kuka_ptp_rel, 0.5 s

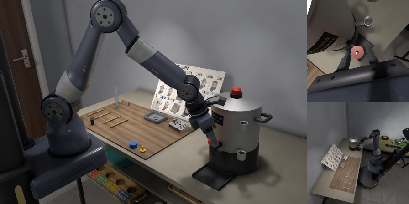R joints 52 40 90 13 29 -27, 407 -402 949, 31 -22 -93, -58 -82 0, 46. Torso joints 541. Base. Camera -332 -892 1460, 64 67 -38, 71 -70 -6

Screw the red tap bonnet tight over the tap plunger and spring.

PTP_REL {A1 5.63, A2 5.58, A3 -10.54, A4 12.63, A5 20.51, A6 -54.77}
